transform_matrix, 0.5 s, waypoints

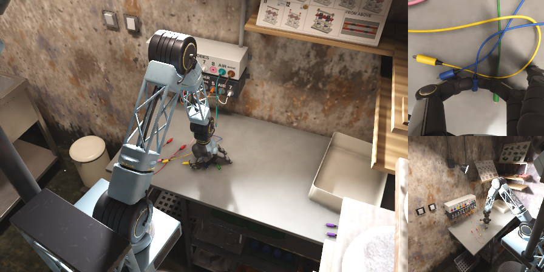R 603 49 3, 5 -3 -100, 80 -59 5, 5, tips 0 -17 156, 30 112 167, 0 11 159, -30 112 167. Base. Camera -249 -486 1239, 59 37 -72, 52 -85 -2
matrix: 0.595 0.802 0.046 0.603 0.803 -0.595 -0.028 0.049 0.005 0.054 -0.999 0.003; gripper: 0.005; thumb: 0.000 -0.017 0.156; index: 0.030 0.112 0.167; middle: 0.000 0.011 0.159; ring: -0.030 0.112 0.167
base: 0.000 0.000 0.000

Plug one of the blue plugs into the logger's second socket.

matrix: 0.595 0.803 0.034 0.597 0.803 -0.595 -0.020 0.049 0.004 0.039 -0.999 0.054; gripper: 0.000; thumb: 0.000 0.001 0.146; index: 0.030 0.097 0.175; middle: 0.000 -0.017 0.139; ring: -0.030 0.097 0.175
base: 0.001 0.000 -0.001
